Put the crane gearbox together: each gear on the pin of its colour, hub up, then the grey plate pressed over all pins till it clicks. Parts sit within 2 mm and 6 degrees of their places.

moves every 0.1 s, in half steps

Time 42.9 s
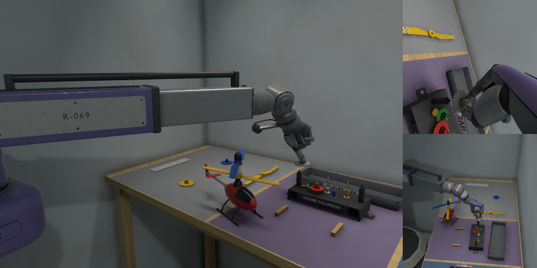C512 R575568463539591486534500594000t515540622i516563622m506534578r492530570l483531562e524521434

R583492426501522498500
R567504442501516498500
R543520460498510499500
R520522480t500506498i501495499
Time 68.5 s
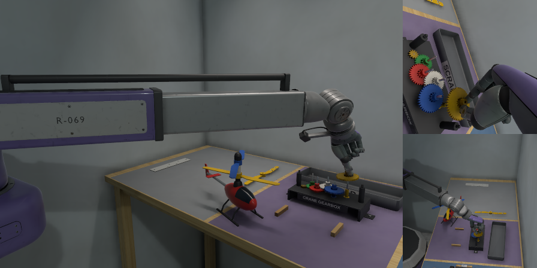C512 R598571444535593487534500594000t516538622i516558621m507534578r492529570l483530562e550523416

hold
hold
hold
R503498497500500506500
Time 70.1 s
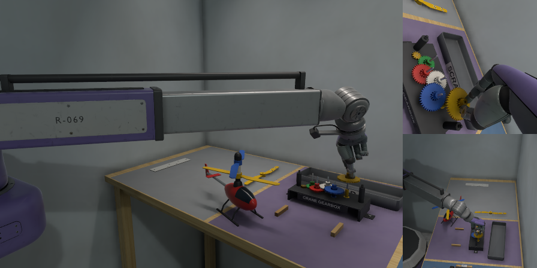C512 R599573444524596489530504595000t516538622i516558621m507534578r492529570l483530562e558522415

R498508499
R498510499
R498512499
R498516499
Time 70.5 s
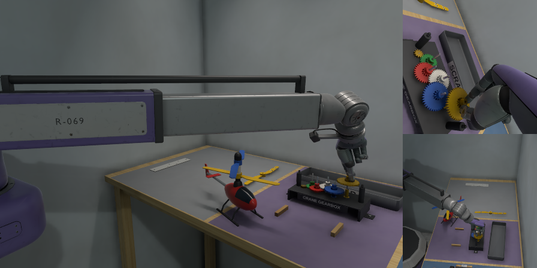C512 R599576444524596489530504595000t516538622i516558621m507534578r492529570l483530562e558524415

R498520499
R498520499
R498514499
R498508499
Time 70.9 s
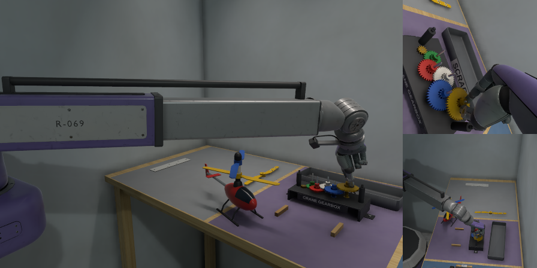C512 R599580444524596489530504595000t516538622i516558621m507534578r492529570l483530562e558528415

R498504499
hold
hold
hold
Rt500503499i500499500l500501501
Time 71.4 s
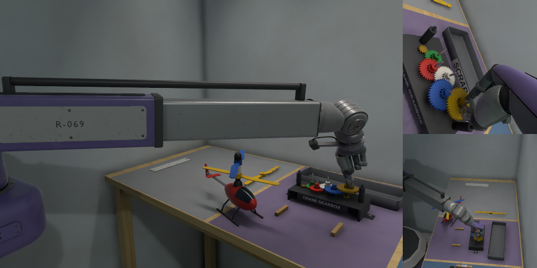C512 R599580444524596489530504595000t516538622i516558621m507534578r492529570l483530562e558528415

Rt500492502i499511502m500500502r499500500
Rt499476503i498528501m500501504r500501502l500501502
Rt499459502i499540498m500502507r500501503
Rt500460499i500530497m500501503r500501503l500502504
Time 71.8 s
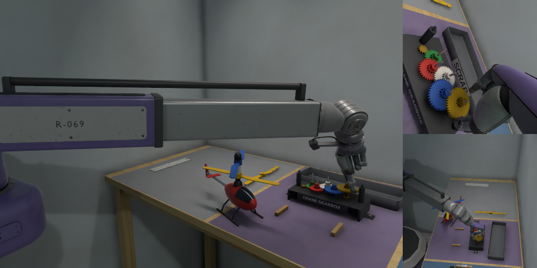C512 R599580444524596489530504595038t515510625i515590622m507535583r492530572l482531564e558528415

Ri501516497m500501503r500501503l500502504
Ri501509497m500501503r499501503l500501502
Rt500495498r500501503l500500502
hold
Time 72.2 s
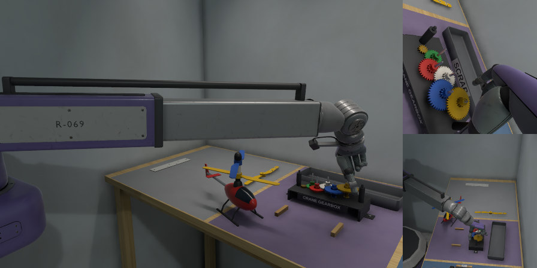C512 R599580444524596489530504595064t515491622i516603619m507536586r491532576l482533567e558528415

R498484499t500502500i500495502r500500502l500500504
R497460501t500507500i500490503
R482444513500496500500t500510500i500489503
R456444533501488503500t499511500i499491500
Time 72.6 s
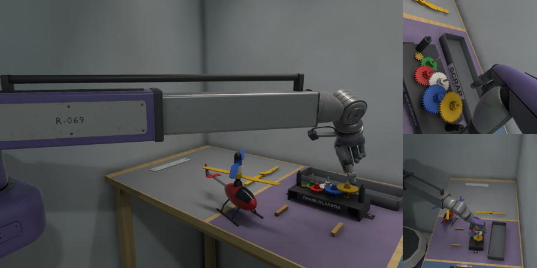C512 R597573445524597489528504596051t515498622i516593621m507536587r491532578l482532570e557523416

R430462555500484504500t499509497i499490493
R415484567500480504500t500511490i500490487
R409504573500480506500t500510488i501491485
R406512574500478506500t501508488i501497493
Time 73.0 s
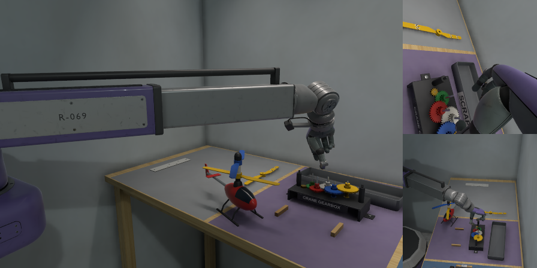C512 R580571459522597492515505599032t515512612i516581608m507536587r491532578l482532570e547519425

R406512574500478506500t501505493i501497495
R406512574500478506500t500502499i500498499
R409512573500480506500t500504500i501494497m500499496r500499496l501499497
R409512573500480506500t500502499i500499500m499500500r500500499l501500500
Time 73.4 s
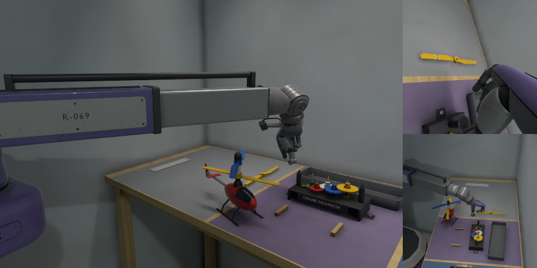C512 R562574474519598495500506600025t516516609i516577606m507536585r491531577l482532569e534521436

R406510574500478506500t500504498i500498500m500499499r500499498l501500499
R409510573500478506500t500500499i499503500m500501502r500500501l500501502
R408512574500478506500t500499499i500502499r500500501
R409512573500478506500
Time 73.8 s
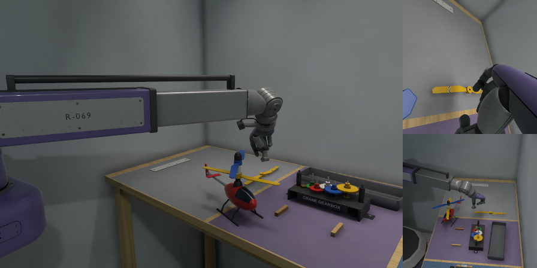C512 R543576489516599497485506599026t516517607i516579605m506536586r491531578l482532570e523523449

R407512572500478506500
R409510571500480506500
R409510573500480506500
R409510573502478507500
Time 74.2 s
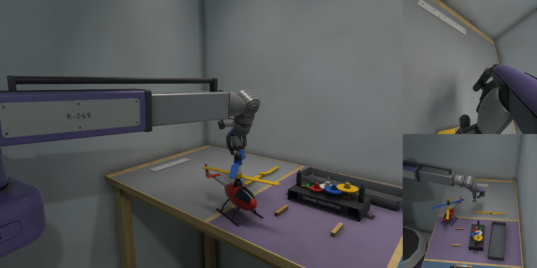C512 R524579503513599498470506595026t516517607i516579605m506537586r491531578l482533570e511525462

R406512574502478507500
R409512573500478506500
R409510573500480506500
R409510571500480506500
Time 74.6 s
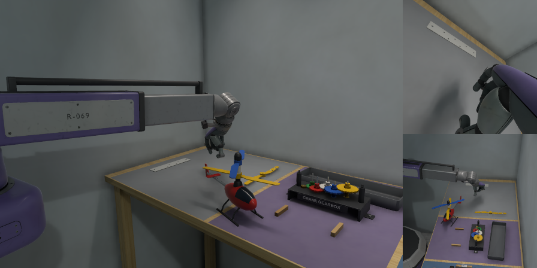C512 R506581518509600499456505590026t516517607i516579605m506537586r491531578l482533570e500528476

R409512573500480506500
R409512573500478506500
R409512573502478507500
R409510573502478505500
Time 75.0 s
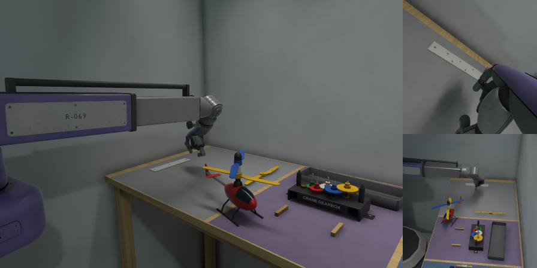C512 R487584533505600500443503582026t516517607i516579605m506537586r491531578l482533570e489531491

R411510571500480504500
R409510573500480506500
R412516570500480506500
R417524567500480506500
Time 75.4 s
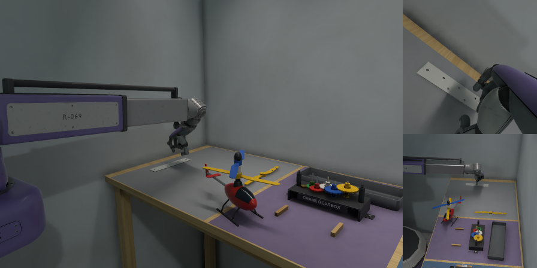C512 R469588548502600500432502573026t516517607i516579605m506537586r491531578l482533570e477534507

R437534549500484504500
R464542527
R489534507
R499518497
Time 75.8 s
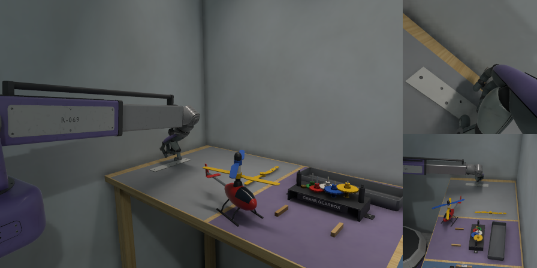C512 R462595553500600500428501569026t516517607i516579605m506537586r491531578l482533570e472541515

hold
hold
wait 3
R503498497
hold
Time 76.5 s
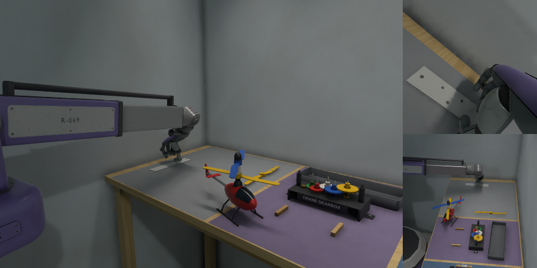C512 R462595553500600500428500569026t516517607i516579605m506537586r491531578l482533570e472541515

hold
hold
R499512497
R499526497
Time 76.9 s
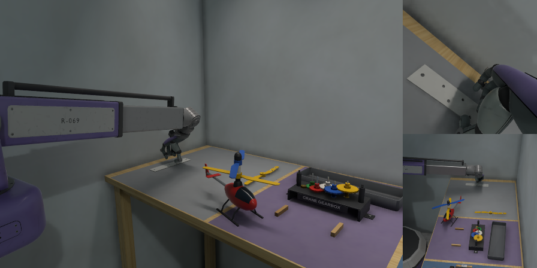C512 R462597553500600500428500569026t516517607i516579605m506537586r491531578l482533570e472542515

R499528497
R499518497
R499510497
hold
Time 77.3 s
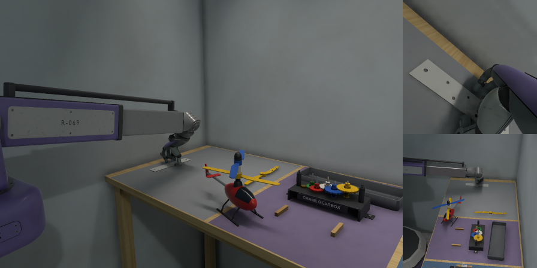C512 R462601553501600500428501569026t516517606i516579605m506537586r491531578l482533570e472546515

hold
Rt501503499i500497500
R501502498t501504498i500495500
Rt501504498
Rt501504498i501495500
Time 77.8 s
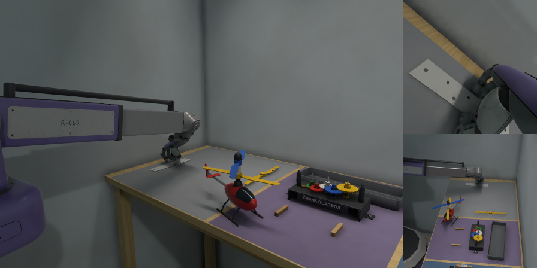C512 R462601553500600500428500569020t516521605i517576605m506537586r491531578l482533570e472546515

Rt501505499
Rt501505499i501495500
Ri500496501
Rt500499500i500499500
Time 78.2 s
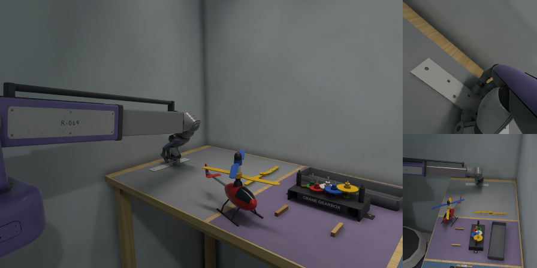C512 R462601553500600500428500569015t517524604i517573605m506537586r491531578l482533570e472546515

R501500498500500500500t500502499i500497499m500498497r500499497l501499498
Rt500503499i500496499m500498496r500499496l501499496
R501496498t500504499m500498496r500499496l502499496
R501488498m500498496r500499496l502499496
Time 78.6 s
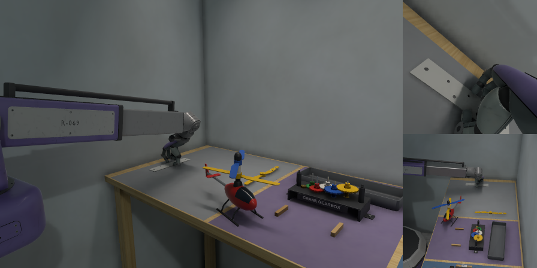C512 R462601553500600500428500569014t517524604i517572605m506535583r492530575l483531566e472546515

R501480498t500504499i500496499m500498496r500499496l501499496
R499472497m500499496r500499496l501499496
R499464497t500504499m500499496r500499496l501500497
R499456497m500499496r500499496l501500497
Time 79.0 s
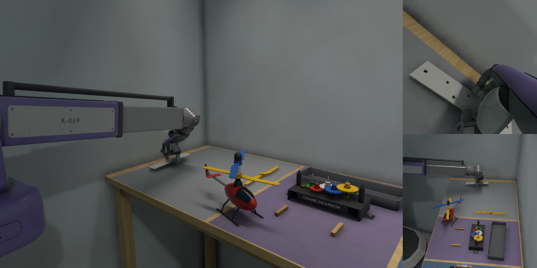C512 R462595553500600500428500569013t517525604i517572605m506533578r492529571l484530561e472542515

R501460498m500499496r500499496
R501476496
Rm500500497r500500497
hold
hold
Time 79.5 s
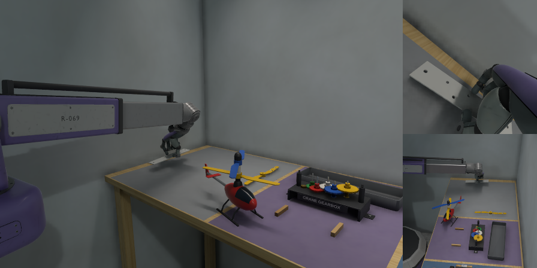C512 R462591553500600500428500569013t517525604i517572605m507532573r492529568l484530559e472538514

R520492480500508500500
R544488461502516501500
R569482441501524503500
R584480429501530503500
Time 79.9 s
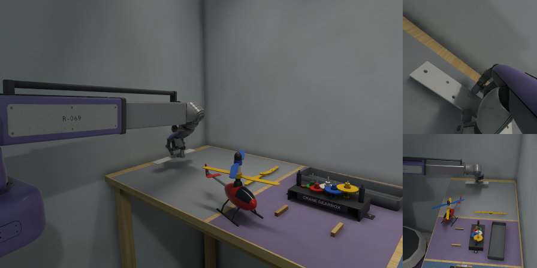C512 R470590547500600500435499576013t517525604i517572605m507532573r492529568l484530559e478537507

R591478423499534502500
R589480422500532500500
R592478421500532500500
R589478422501532503500
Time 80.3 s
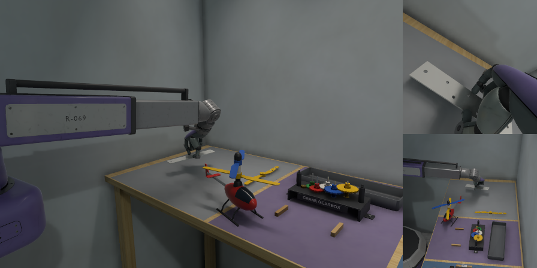C512 R488586531498600501454498589013t517525604i517572605m507532573r492529568l484530559e489534489

R591480423499534502500
R591480423500534500500
R589480422500532500500
R591478423500532500500
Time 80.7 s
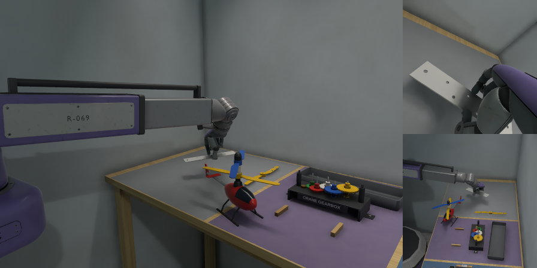C512 R507582516497600502476497597013t517525604i517572605m507532573r492529568l484530559e500531472

R590478425499532502500
R588478424499534502500
R589480422500534500500
R592480421500534500500
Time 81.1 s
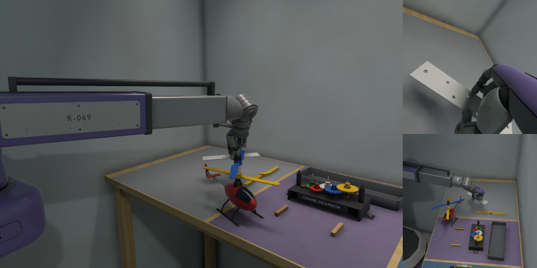C512 R525578501496600503499497600013t517525604i517572605m507532573r492529568l484530559e510527458

R592480421500532500500
R591478423501532503500
R588478424502532501500
R588478424500534500500
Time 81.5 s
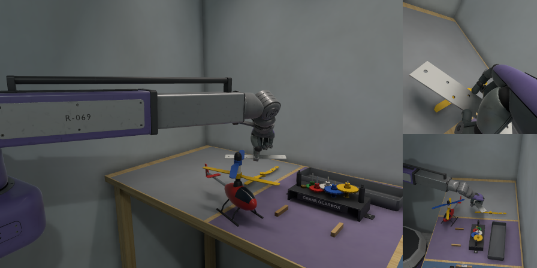C512 R544574486495600505521496598013t517525604i517572605m507532573r492529568l484530559e522524444

R589480422500534500500
R591480423499534502500
R591480423499532502500
R591478423500532500500
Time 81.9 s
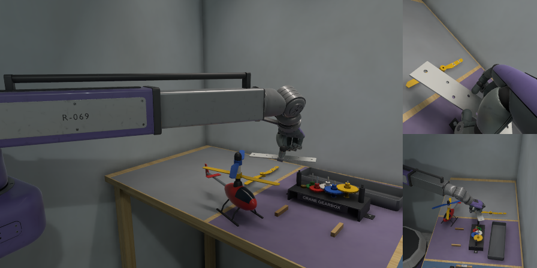C512 R562571471495600506543497590013t517525604i517572605m507532573r492529568l484530559e533521432

R589480422500534500500
R588484424500534500500
R585504427500532500500
R575524436500528500500
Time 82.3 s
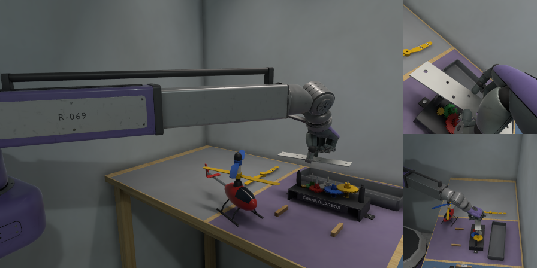C512 R580569456496600507563497578013t517525604i517572605m507532573r492529568l484530559e544519421

R548540456500518500500
R524542477498510499500
R505530493
hold
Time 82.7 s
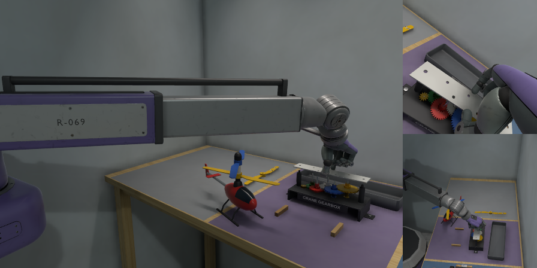C512 R588577450496600507570498572013t517525604i517572605m507532573r492529568l484530559e549526417

hold
hold
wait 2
R497498501
hold
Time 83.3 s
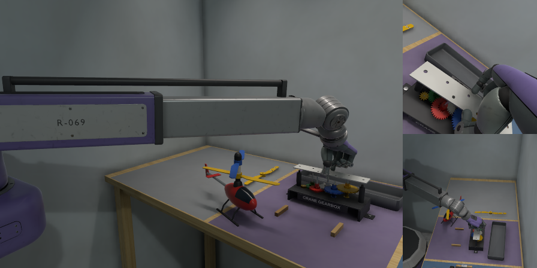C512 R587577450496600507570498572013t517525604i517572605m507532573r492529568l484530559e548526417

R497498501
hold
Ri501495498r500500497
hold
R498500499
